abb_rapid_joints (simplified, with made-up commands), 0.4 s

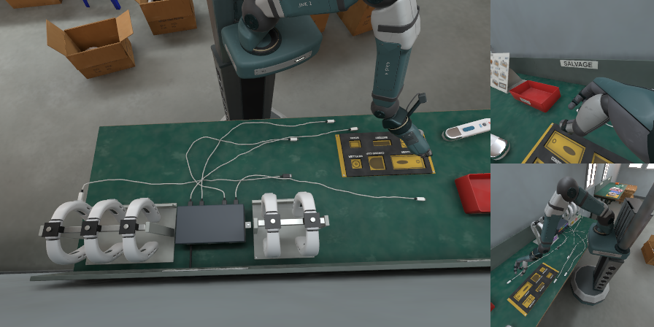R joints -35 50 109 -37 62, 566 397 191, 13 73 -67, 99 -17 0, 15, tips 15 26 124, 15 69 126, 6 43 74. Torso joints 716. Base. Camera 669 -268 989, -32 9 -94, 36 93 -3
MoveAbsJ [-34.8,49.7,109.2,-36.7,61.7], v10, fine, tool0;
g_MoveTo 15.4;
Set_thumb [15.0,25.5,124.4];
Set_index [15.4,68.5,125.6];
Set_middle [6.1,43.4,73.9];
Set_torso [716.0];
Set_base [0.0,0.0,0.0];

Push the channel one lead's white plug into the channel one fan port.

MoveAbsJ [-29.1,58.0,92.4,-28.2,61.3], v300, fine, tool0;
g_MoveTo 15.3;
Set_thumb [14.9,25.7,124.4];
Set_index [15.2,68.9,125.5];
Set_middle [6.0,43.5,74.2];
